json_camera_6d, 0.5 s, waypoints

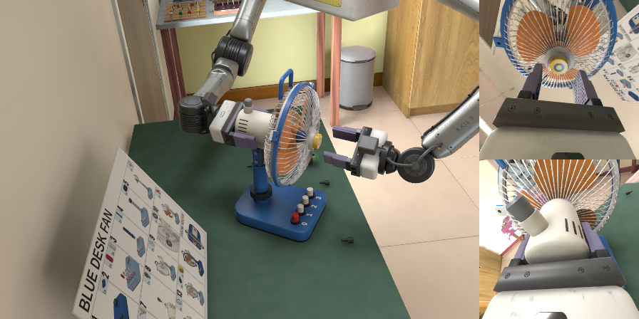R 42 -71 1136, 90 23 -37, -40 78 -48, 69. L 205 -31 1060, -90 -24 37, -37 86 -34, 54. Base. Camera 812, -9 -83 -55
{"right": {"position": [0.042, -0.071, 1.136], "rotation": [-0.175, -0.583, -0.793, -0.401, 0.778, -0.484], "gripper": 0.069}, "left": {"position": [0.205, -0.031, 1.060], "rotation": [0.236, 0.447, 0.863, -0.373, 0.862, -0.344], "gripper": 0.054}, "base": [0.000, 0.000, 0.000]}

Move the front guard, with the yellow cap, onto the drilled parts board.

{"right": {"position": [0.042, -0.071, 1.136], "rotation": [-0.174, -0.584, -0.793, -0.403, 0.777, -0.484], "gripper": 0.059}, "left": {"position": [0.178, -0.039, 1.071], "rotation": [0.237, 0.442, 0.865, -0.371, 0.864, -0.340], "gripper": 0.014}, "base": [0.000, 0.000, 0.000]}
